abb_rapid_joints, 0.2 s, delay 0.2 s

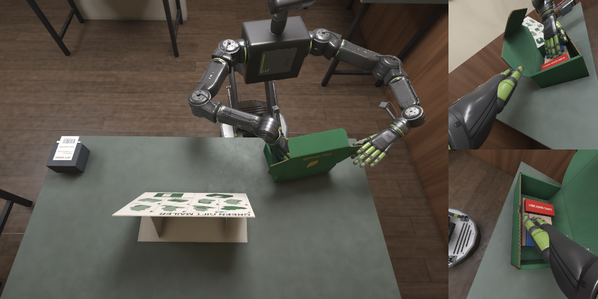R joints 92 35 -83 89 102 -78 -9, 478 -103 822, -23 -20 -95, 39 88 -28, 32, tips 55 104 75, 27 144 97, 8 159 95, -16 148 94, -40 123 85. L joints 88 52 -80 69 131 -61 -56, 590 240 874, 14 -31 -94, -42 84 -34, 30, tips 56 -104 75, 26 -143 97, 5 -154 102, -18 -145 97, -40 -123 85. Torso joints 227. Base. Camera 924 -407 1763, -45 9 -89, 18 98 1
T_ROB_R: MoveAbsJ [91.6,35.1,-83.3,89.0,101.8,-78.4,-9.0], vmax, fine, tool0;
T_ROB_R: g_MoveTo 32.5;
T_ROB_R: Set_thumb [55.2,103.6,74.8];
T_ROB_R: Set_index [27.1,143.6,96.6];
T_ROB_R: Set_middle [7.7,158.5,95.1];
T_ROB_R: Set_ring [-16.4,147.5,94.5];
T_ROB_R: Set_little [-39.9,123.1,84.8];
T_ROB_L: MoveAbsJ [88.5,52.5,-80.1,69.4,130.9,-61.1,-56.1], vmax, fine, tool0;
T_ROB_L: g_MoveTo 29.7;
T_ROB_L: Set_thumb [55.6,-103.7,74.8];
T_ROB_L: Set_index [26.2,-143.2,97.2];
T_ROB_L: Set_middle [4.5,-153.6,101.6];
T_ROB_L: Set_ring [-18.0,-145.0,97.3];
T_ROB_L: Set_little [-39.7,-123.0,84.8];
Set_torso [227.4];
Set_base [0.0,0.0,0.0];

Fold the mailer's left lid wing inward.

T_ROB_R: MoveAbsJ [91.4,33.4,-84.8,87.4,101.5,-80.4,-8.8], vmax, fine, tool0;
T_ROB_R: g_MoveTo 29.0;
T_ROB_R: Set_thumb [55.0,104.1,75.0];
T_ROB_R: Set_index [27.2,143.5,96.6];
T_ROB_R: Set_middle [2.1,150.3,105.4];
T_ROB_R: Set_ring [-18.6,145.1,97.6];
T_ROB_R: Set_little [-39.9,123.2,84.6];
T_ROB_L: MoveAbsJ [91.1,61.9,-85.1,90.4,124.0,-48.2,-40.3], vmax, fine, tool0;
T_ROB_L: g_MoveTo 29.8;
T_ROB_L: Set_thumb [55.7,-104.0,75.0];
T_ROB_L: Set_index [27.2,-143.1,96.5];
T_ROB_L: Set_middle [4.8,-153.1,101.8];
T_ROB_L: Set_ring [-18.0,-144.9,97.5];
T_ROB_L: Set_little [-39.7,-122.9,85.4];
Set_base [0.1,0.1,0.0];
